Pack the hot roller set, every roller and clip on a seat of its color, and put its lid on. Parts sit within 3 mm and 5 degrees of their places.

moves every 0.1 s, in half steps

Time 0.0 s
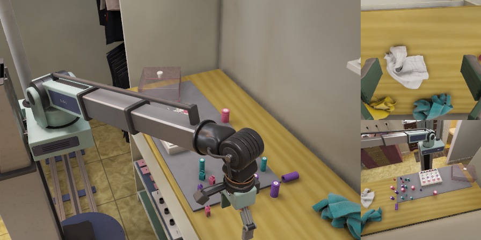C535 R531682401500600500463500593096e514631418

hold
R504506510
R511512527
R519526555
R530540583
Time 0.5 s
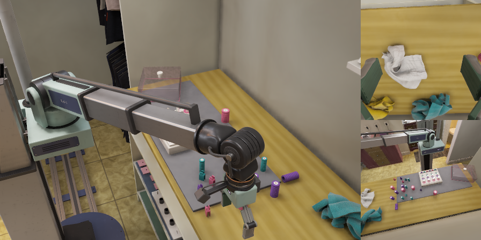C535 R532684404500600500463500593096e515632421

R539552606
R544560620
R546562626
R548562628
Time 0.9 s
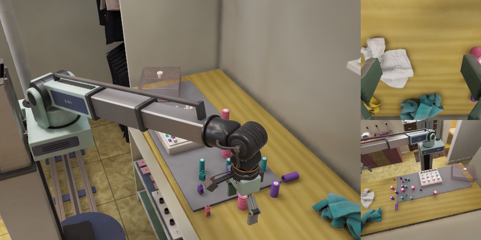C535 R539692422500600500463500593096e520640438

R548562628
R548562630
R546562628
R544560624
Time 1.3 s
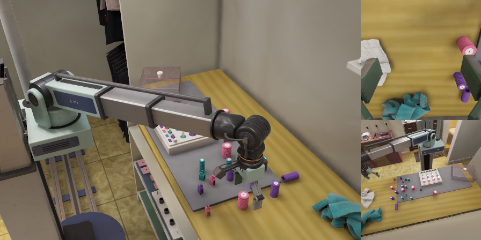C535 R546702443500600500463500593096e526649457

R539554608
R532542588
R521528559
hold
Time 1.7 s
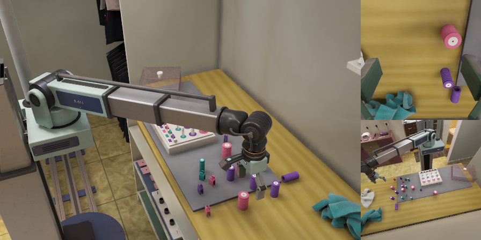C535 R551710458500600500463500593096e530656471

hold
hold
hold
R510506508
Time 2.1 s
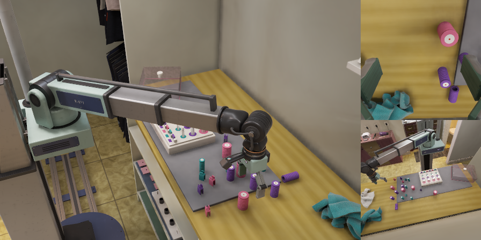C535 R552711460500600500463500593096e530657472

R521510521
R542520538
R560528555
R575534568
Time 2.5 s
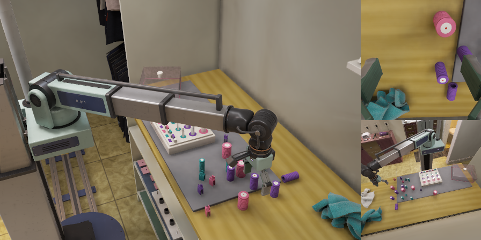C535 R558714466500600500463500593096e535659476

R583540576
R586542580
R586542582500500500460
R584540578500500500460
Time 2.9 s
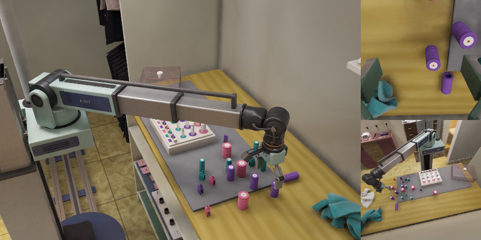C535 R571720479500600500463500593096e547664487

R577542570500498500460
R556542551500500500460
R533540532502500498467
R513528515
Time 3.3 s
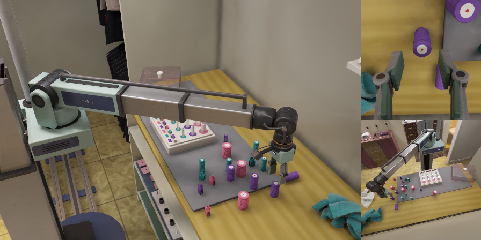C535 R580727487500600500463500593045e556670495

hold
R502508502500500500500
hold
hold
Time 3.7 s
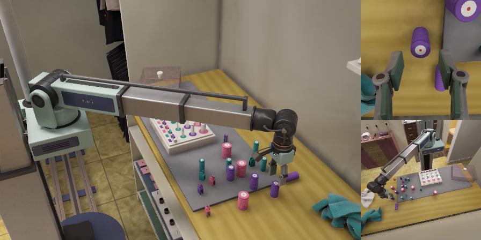C535 R580728487500600500463500593045e557672496

hold
R498512500
R498524498
R498536498
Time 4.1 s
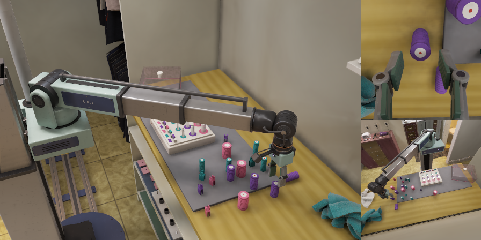C535 R580731487500600500463500593045e557673496

R498540498
R500542500
R500538500
R500528500
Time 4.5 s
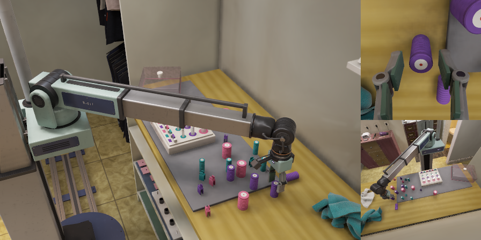C535 R580737487500600500463500593045e557679496

hold
hold
R500500500500498500476
hold
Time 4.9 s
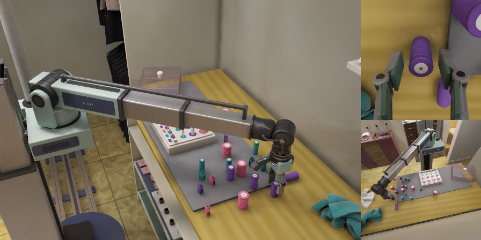C535 R580738487500600500462500593045e557681496

hold
hold
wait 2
R500498500
R500482500500502500493
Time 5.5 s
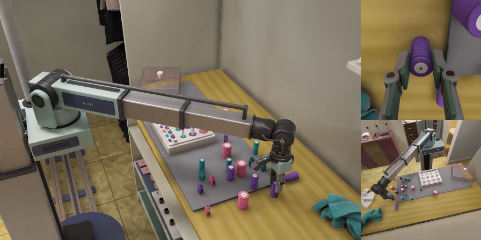C535 R580738487500600500462500593027e557681496

R500460500
R498424504
R490398510
R466396532
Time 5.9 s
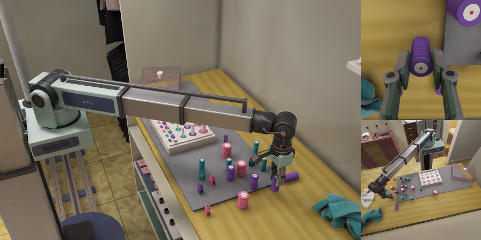C535 R580729488500600500463500593027e556672496

R441408557
R418432582
R403450596
R397462601
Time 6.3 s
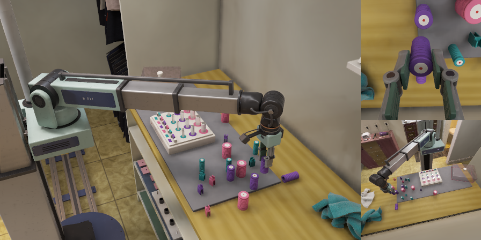C535 R569716498500600500463500593027e545661506

R395466603
R397468601
R397468603
R397466603
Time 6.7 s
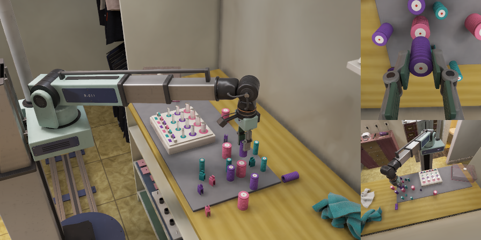C535 R552710514500600500463500593027e528657521

R397468603
R399468599
R404470594
R420476578
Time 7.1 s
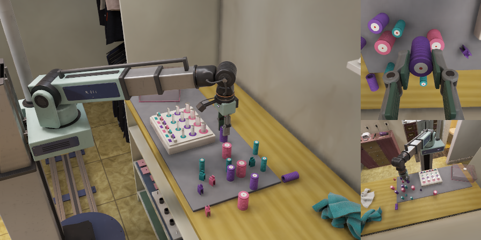C535 R537706528500600500463500593027e511653535

R439480559
R464488536
hold
R494498506
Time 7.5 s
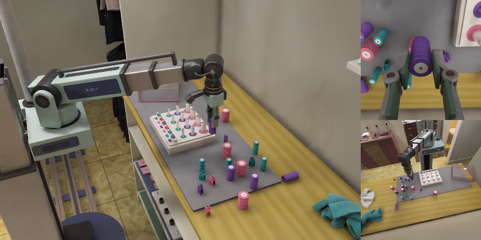C535 R527703538500600500463500593027e503651541

hold
hold
R500500500 B500503500
B500513500
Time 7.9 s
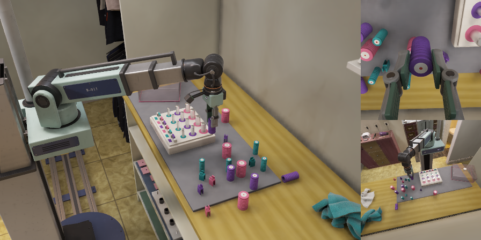C535 R527703538500600500463500593027e503651542

B500526500
B500540500
B500551500
B500559500
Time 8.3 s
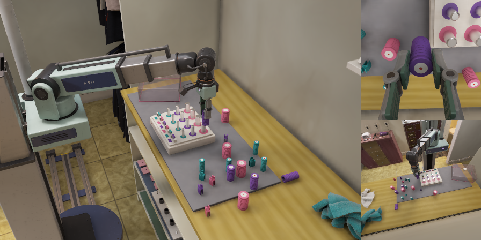C535 R521703552500600500463500593027e497651555

B500563500
B499564499
B499561499
B500554500
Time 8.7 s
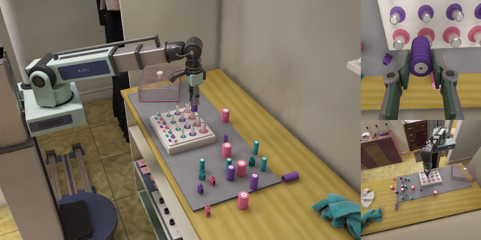C535 R510702579500600500463500593027e487651580

B500544500
B500533500
B500519500
hold
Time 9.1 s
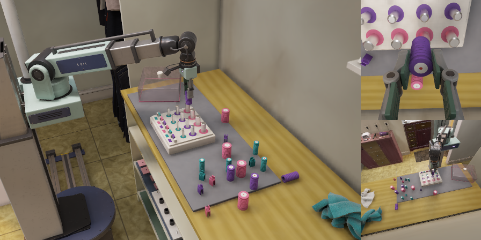C535 R505703591500600500463500593027e481651594

hold
hold
hold
hold
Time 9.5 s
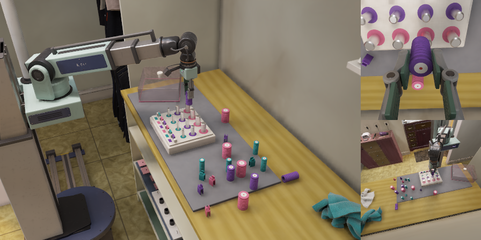C535 R506703590500600500463500593027e482651593

hold
R487506513
R473512527
R452524550
R439530563
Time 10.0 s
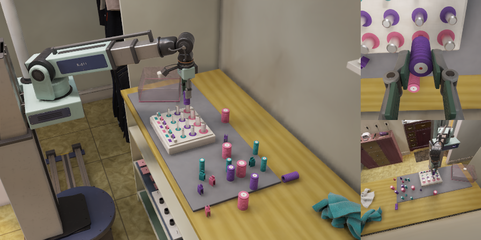C535 R502704593500600500463500593027e478652597

R439530563
R449526554
R466516532
R483508517
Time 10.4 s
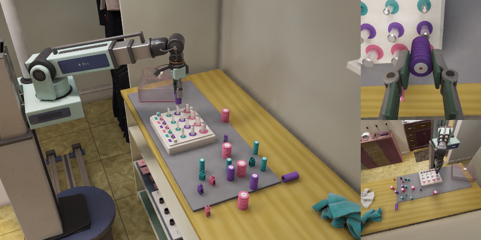C535 R493709602500600500463500593027e469656604

hold
hold
hold
R500514502
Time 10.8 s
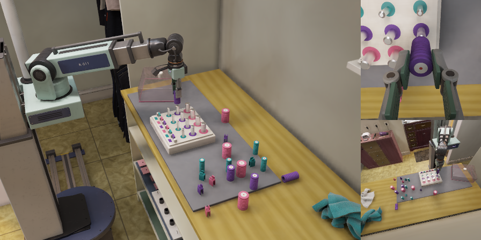C535 R493709603500600500463500593027e468656605

R500528502
R500540502
R500546500
R500550500
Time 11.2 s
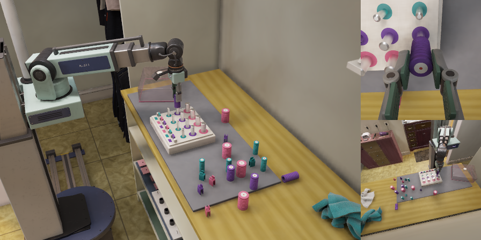C535 R493715603500600500463500593027e468661605

R500550500
R500548500
R500542500
R500530500
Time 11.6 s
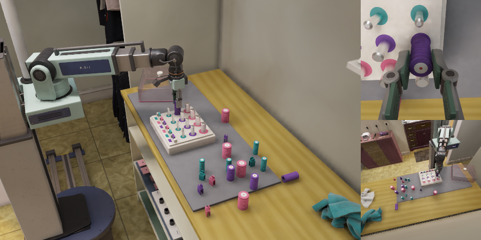C535 R493723603500600500463500593027e468667605

hold
hold
hold
R500504500500500500510
R500504500500500500509
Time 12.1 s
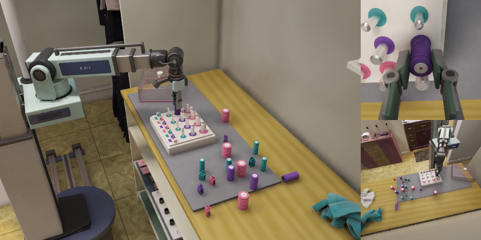C535 R493724603500600500463500593027e468669605

hold
hold
R500496500
R500480500
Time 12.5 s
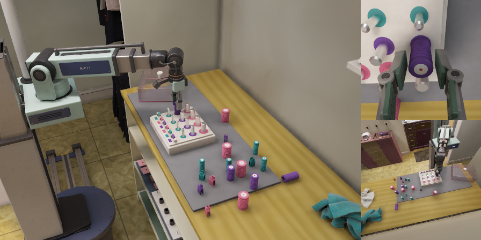C535 R493724603500600500463500593036e468669605

R502460500
R506430494
R515412485
R540430456500502500500
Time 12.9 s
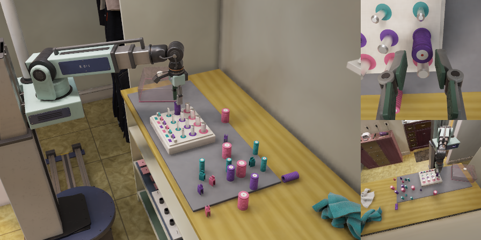C535 R494715602500600500463500593036e469662604

R565462429500506500500
R586494406500508500500
R597510396500510500500
R599514392500510500500
